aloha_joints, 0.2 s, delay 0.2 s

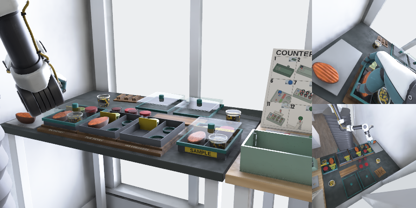R joints 14 19 90 -8 -77 59, 503 -417 100, 10 9 -99, 56 -83 -1, 56, tips 15 11 124, 24 82 125, 6 82 125, -10 41 66, -21 39 59. Torso joints 392. Base. Camera -744 -80 439, 81 -52 -28, -55 -84 -2
[0.252, 0.324, 1.563, -0.137, -1.344, 1.023, 0.59, 0.015, 0.011, 0.124, 0.024, 0.082, 0.125, 0.006, 0.082, 0.125, -0.010, 0.041, 0.066, -0.021, 0.039, 0.059, 0.392, 0.000, 0.000, 0.000]

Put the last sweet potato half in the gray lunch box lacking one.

[0.379, 0.112, 1.394, -0.371, -1.277, 1.183, 0.59, 0.015, 0.011, 0.124, 0.024, 0.082, 0.125, 0.006, 0.082, 0.125, -0.010, 0.041, 0.065, -0.021, 0.039, 0.060, 0.392, 0.000, 0.000, 0.000]
